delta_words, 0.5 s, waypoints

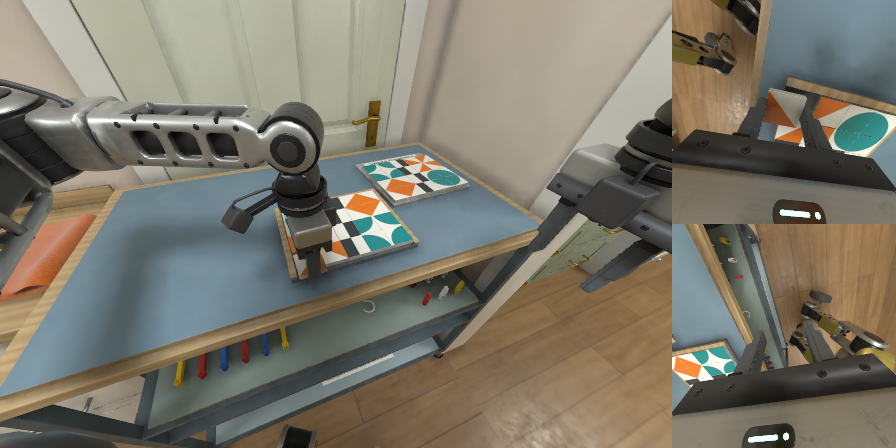R 278 214 172, 0 100 0, 33 0 -94, 52. L -46 302 244, 0 100 0, -36 0 93, 47. Base. Head 10 42. Camera 367, 0 67 74, 100 0 0

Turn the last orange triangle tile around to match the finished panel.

R right 0 L down 7 near 1 cw 1 close 5 B500500500
